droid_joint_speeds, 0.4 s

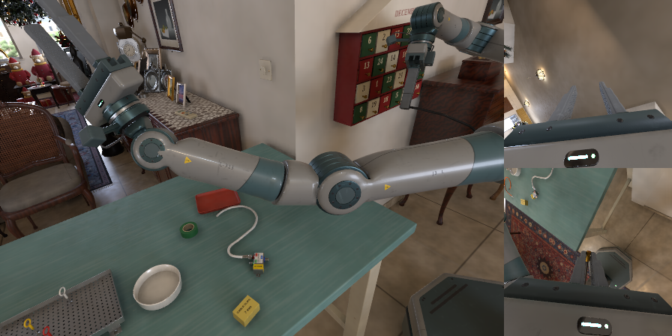R joints 101 6 -73 99 -66 81 -110, 442 181 275, -21 38 -90, 40 -80 -44, 11. L joints 68 67 14 34 -15 35 -50, 494 1034 597, 43 38 82, -63 -52 57, 56. Torso joints 601. Camera -71 964 580, 78 -35 -51, -46 -88 -9

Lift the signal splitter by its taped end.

[0.00, 0.00, 0.00, 0.00, 0.00, 0.00, 0.00, 1.00, -0.12, 0.27, -0.50, -0.04, -0.63, 0.10, 0.04, 0.56, -0.001]
